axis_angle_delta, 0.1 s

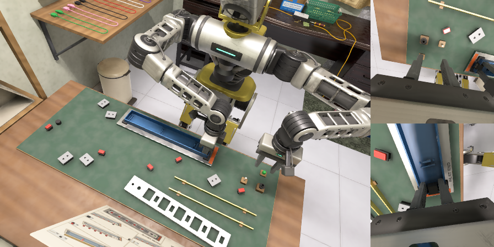R 355 86 44, 0 0 -100, -100 -8 0, 27. L 371 284 132, 0 0 -100, 7 -100 0, 40. Base. Camera 809 156 728, -59 -22 -78, -47 87 11

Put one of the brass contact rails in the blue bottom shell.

left position: 0.3 -0.3 0.4; rotation: 0.00 0.00 1.00 2.5; gripper: 2.0
base: 0.0 0.0 0.0
